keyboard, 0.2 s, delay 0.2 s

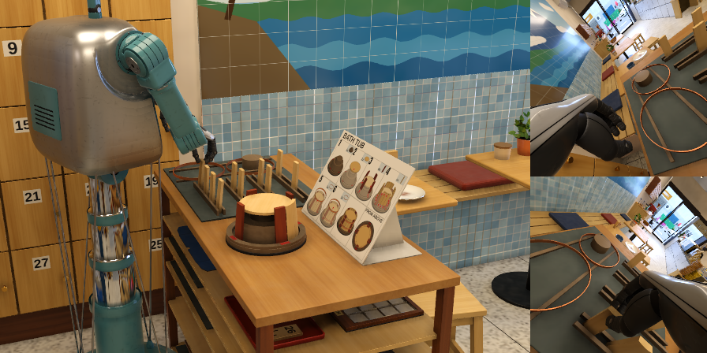R -230 745 2304, -8 100 -3, 93 8 37, 12, tips 15 32 124, 21 59 125, 4 59 125. L -364 688 2521, 0 100 0, -82 0 -57, 20, tips 15 -29 125, 21 -64 126, 4 -64 125. Base. Camera 864, 0 33 94, 100 1 0

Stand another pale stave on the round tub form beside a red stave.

R> x12 index 0 1 -1 middle 0 2 -1 L> x1
